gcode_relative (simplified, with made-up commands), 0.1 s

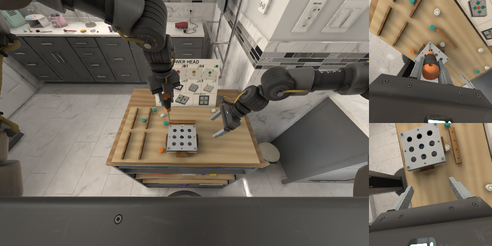R 452 -142 160, 1 50 -87, 100 -1 0, 90. L 507 77 274, 0 0 -100, 46 -89 0, 33. Base. Head 0 54. Camera 123 1 647, 58 0 -81, 0 -100 0

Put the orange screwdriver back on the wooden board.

T1 G91 G1 X0.7 Y-7.5 Z16.2 A2.4 B-0.1 C0.0 S55.8
T2 G91 G1 X-1.4 Y0.1 Z-0.5 A0.0 B0.0 C7.5 S0.0
